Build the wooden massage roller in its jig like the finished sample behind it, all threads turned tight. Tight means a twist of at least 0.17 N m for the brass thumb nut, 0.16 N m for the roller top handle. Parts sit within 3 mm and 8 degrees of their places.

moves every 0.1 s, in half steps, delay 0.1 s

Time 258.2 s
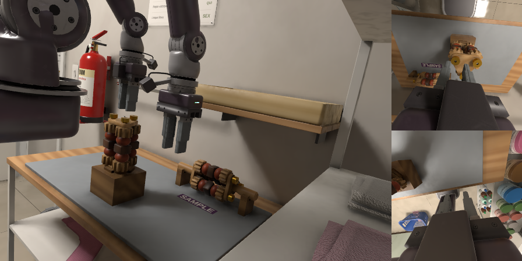C510 R494541399500600501578501437031e470420377 L454524444501600500421501561031e406420425

L486486566500416500500
L486510569500410500500
L486526566501408502500
L486534559503406501500
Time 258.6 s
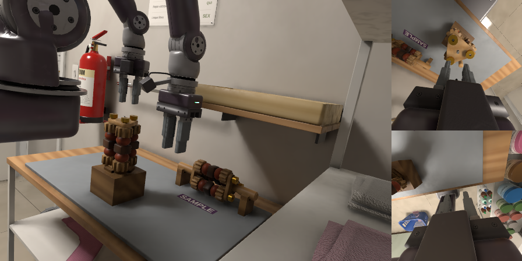C510 R494541399500600501578501437031e470420377 L452524458501600499400501503031e406421432

L487538554503404501500
L487542549502404499500
L487544547500406500500
L489546545501404502500
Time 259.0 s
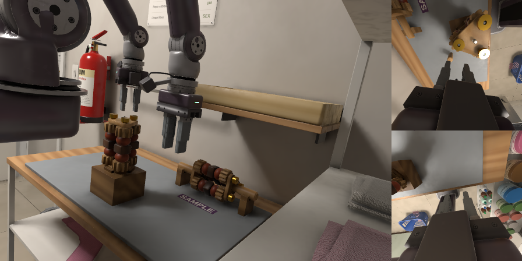C510 R494541399500600501578501437031e470420377 L450533469501600499421501438031e409427440

L491548542503404501500
L492552539503404501500
L491554537502406499500
L491558534502406499500
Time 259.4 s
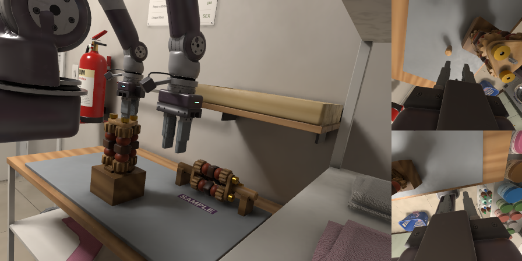C510 R494541399500600501578501437031e470420377 L448544477501600500479500402031e413435448

L492562532502406499500
L493566529500410500500
L492568524500416500500
L495566518502428499500
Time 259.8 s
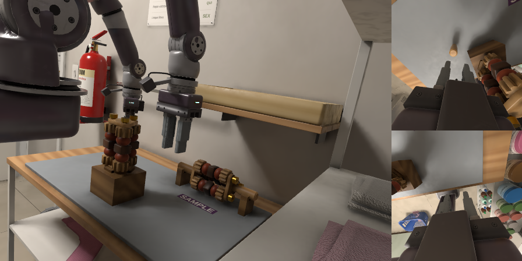C510 R494541399500600501578501437031e470420377 L447558484500600500542500409031e416446455

L496560512502442499500
L496548505502458499500
L497532499502474499500
L499516498502488499500
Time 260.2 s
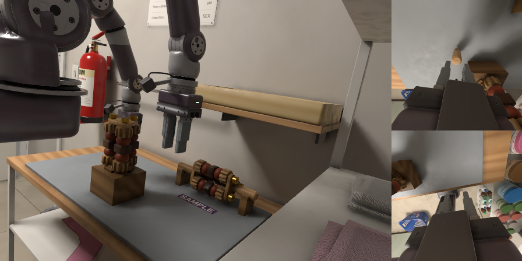C510 R494541399500600501578500437031e470420377 L447568486501600501569500428031e418454458

L499506498
hold
hold
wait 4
L499498498
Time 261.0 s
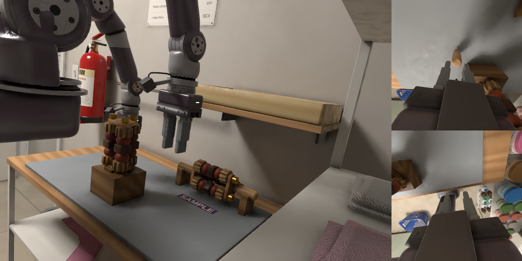C510 R494541399500600501578500437031e470420377 L447569486501600501570500429031e418455458

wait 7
L499498498500500500517
hold
hold
hold
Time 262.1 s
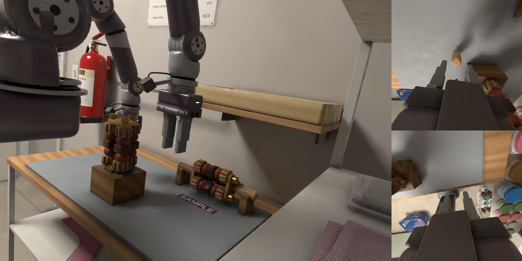C510 R494541399500600501578500437031e470420377 L447569486501600501570500429048e418455458

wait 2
L497502499
L497508499
L497520499
L499532498
L499540498
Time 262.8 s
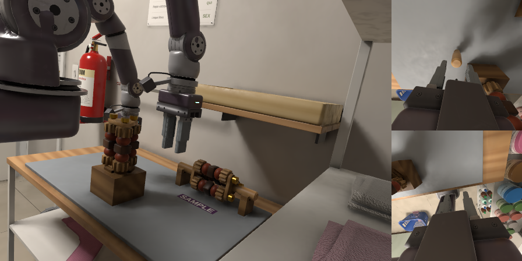C510 R494541399500600501578500437031e470420377 L447572486501600501570500429048e419458459

L499540498
Re502500503 L499538498e502538503
L499536498
L497530499
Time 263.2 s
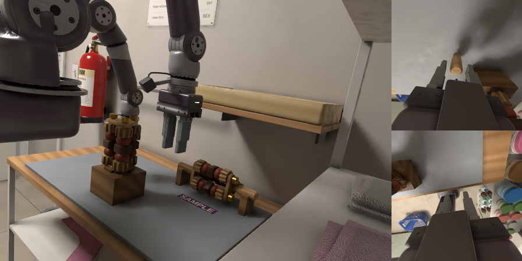C510 R494541399500600501578500437031e470420377 L447581486501600501570500429048e420466460

L497520499
L499512498
hold
hold
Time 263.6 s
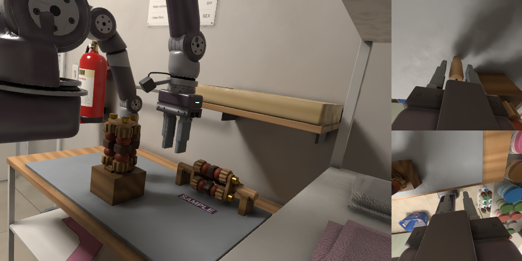C510 R494541399500600501578500437031e470420377 L447586486501600501570500429048e421469461

hold
L497498499500498500477
hold
L497498499500500500500
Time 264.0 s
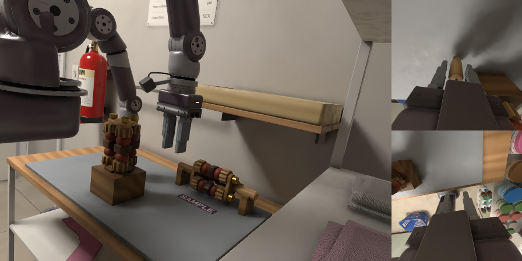C510 R494541399500600501578501437031e470420377 L447585486501600501571500429029e421469461

hold
L499492498
L499478498500500500495
L499454498
